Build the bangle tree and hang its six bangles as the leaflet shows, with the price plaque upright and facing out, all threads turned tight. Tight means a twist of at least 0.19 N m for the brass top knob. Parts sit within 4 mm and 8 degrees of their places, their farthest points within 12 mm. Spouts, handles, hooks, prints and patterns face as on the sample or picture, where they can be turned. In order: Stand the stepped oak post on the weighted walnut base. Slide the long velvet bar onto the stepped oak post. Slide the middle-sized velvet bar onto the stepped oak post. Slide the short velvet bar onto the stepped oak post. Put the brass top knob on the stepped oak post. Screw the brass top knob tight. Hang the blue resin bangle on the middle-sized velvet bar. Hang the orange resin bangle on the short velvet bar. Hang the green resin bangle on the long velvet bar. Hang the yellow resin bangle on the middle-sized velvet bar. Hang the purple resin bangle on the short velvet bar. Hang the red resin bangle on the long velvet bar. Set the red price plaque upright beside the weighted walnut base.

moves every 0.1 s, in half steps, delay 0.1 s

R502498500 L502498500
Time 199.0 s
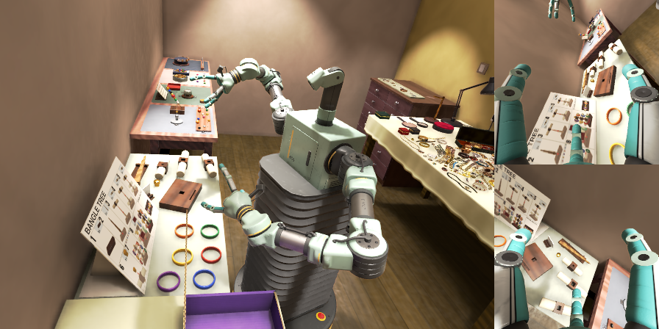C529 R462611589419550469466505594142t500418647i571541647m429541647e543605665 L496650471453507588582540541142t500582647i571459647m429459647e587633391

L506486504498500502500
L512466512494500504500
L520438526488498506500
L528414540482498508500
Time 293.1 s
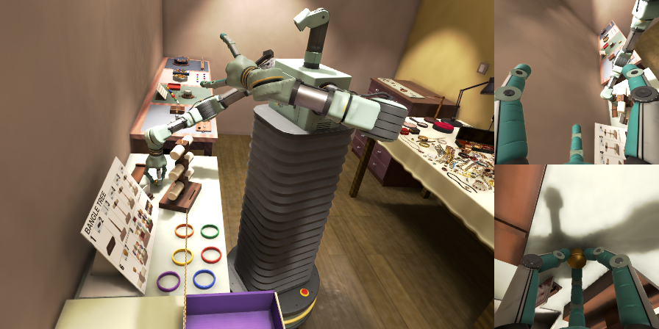C529 R416715569500600500600500496023t500481646i518511646m484510646e466637614 L489554489453507588582540541142t500582647i571459647m429459647e587559426

R502462504
R504438508
R510422516
R526412538498500498500t500517492i478487487m520488488
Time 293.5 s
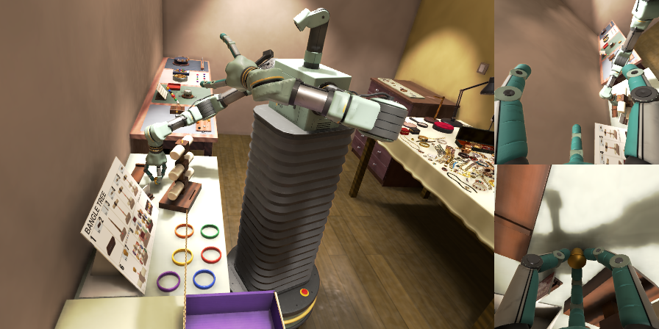C529 R416710569500600500600500496023t500481646i518511646m484510646e466636617 L489554489453507588582540541142t500582647i571459647m429459647e587559426

R543408562496498496500t500519490i476486485m522486486
R561416587t500521489i474485483m524485484
R571424599498498494500e523468626
R581436605e531464626
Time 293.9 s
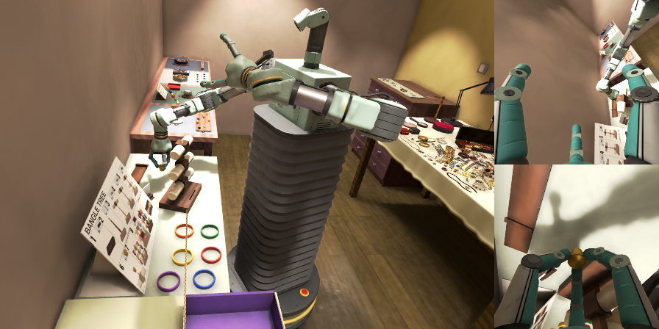C529 R421696578501600498600499496023t500481646i517511646m484510646e465631633 L489554489453507588582540541142t500582647i571459647m429459647e587559426

R587442605
R593448601500500498500
R597450595502502500500
R591454583502502502500
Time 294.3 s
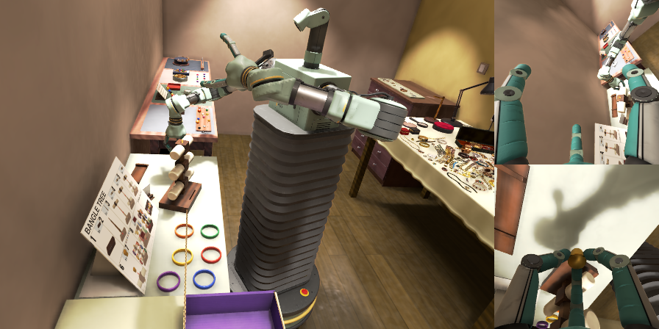C529 R436685595502600498600498497023t500481646i517511646m484510646e472623656 L489554489453507588582540541142t500582647i571459647m429459647e587559426

R583456571502502502500
R564464555502502502500
R546470540
R526480522
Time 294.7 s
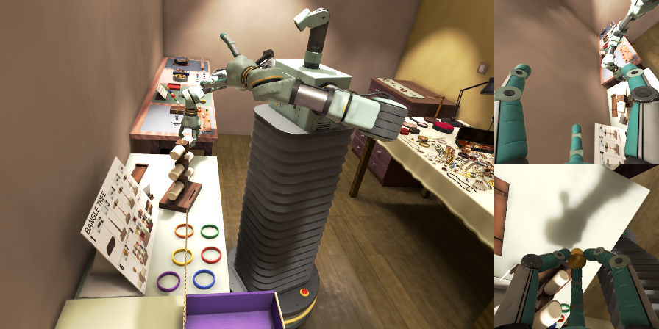C529 R450678608500600499600500496022t500481646i517511646m484510646e479612672 L489554489453507588582540541142t500582647i571459647m429459647e586559426

hold
hold
hold
hold
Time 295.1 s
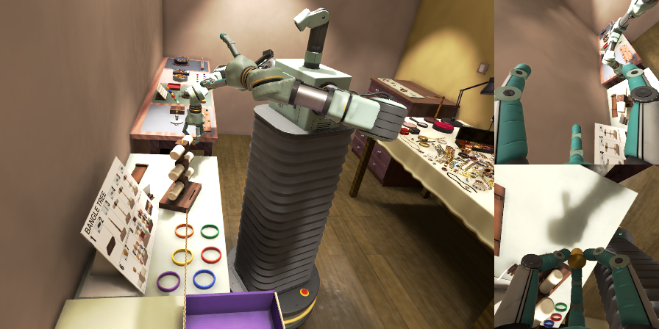C529 R453676611500600500600500495022t500481646i517511646m484510646e481609675 L489554489453507588582540541142t500582647i571459647m429459647e586559426

hold
B499506500
B496516500
B493529500
